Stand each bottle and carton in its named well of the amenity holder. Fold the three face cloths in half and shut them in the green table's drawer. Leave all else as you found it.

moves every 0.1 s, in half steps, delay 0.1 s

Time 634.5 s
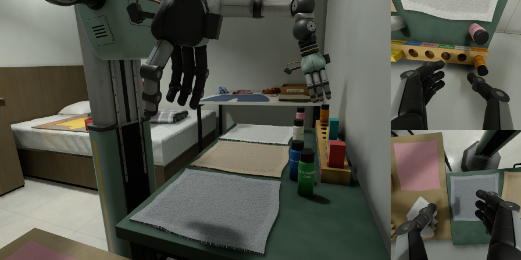C515 R491513347477597510540500592078t500451645i523547647m500547647r477547647e440413327 L609532467523596487541502591044t500532645i523469646m500470647r477470646e574441545

L451498449501500503500
L452498452
L452498452501500503500
R497500501 L451498451503500504500e525486432
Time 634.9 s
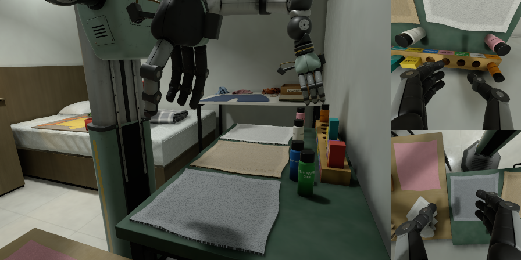C515 R491513347477597510540500592078t500451645i523547647m500547647r477547647e440413327 L599532457522597488541502591044t500532645i523469646m500470647r477470646e579440535

L452498452e522482428
L454498453502500501500
L452498452501500503500
L452500452501500503500
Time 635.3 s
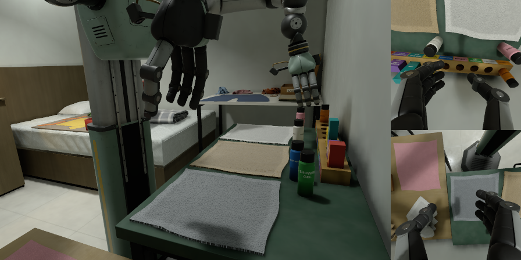C515 R491513347477597510540500592078t500451645i523547647m500547647r477547647e440413327 L589532446520597490541501591044t500532645i523469646m500470647r477470646e584437521

L455508456501500503500
L461522461
L476542477502500501500
L488556492e504522469
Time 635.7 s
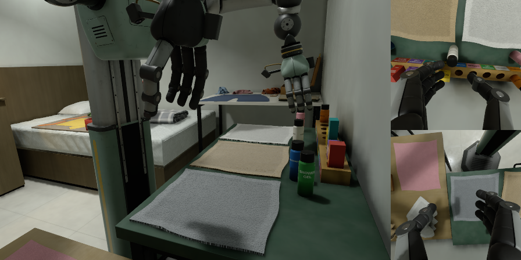C515 R491513347477597510540500592078t500451645i523547647m500547647r477547647e440413327 L579535436518598491541501591044t500532645i523469646m500470647r477470646e586437507

L496550500e503522486
L499534502
L499518502
hold
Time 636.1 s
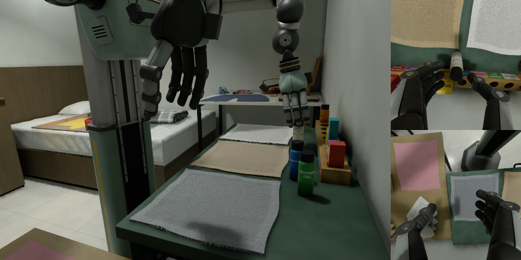C515 R491513347477597510540500592078t500451645i523547647m500547647r477547647e440413327 L578545435518598492541500591044t500532645i523469646m500470647r477470646e587442503

hold
hold
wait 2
L500500504
hold
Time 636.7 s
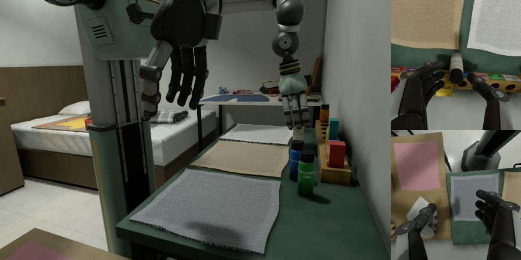C515 R491513347477597510540500592078t500451645i523547647m500547647r477547647e440413327 L578546435518598492541500591044t500532645i523469646m500470647r477470646e587443503

hold
hold
L501498503t500497500i500503500m500504500r500503500
L503498504t500494500i500506500m500507500r500506500
Lt500491500i500509500m500510500r500510500
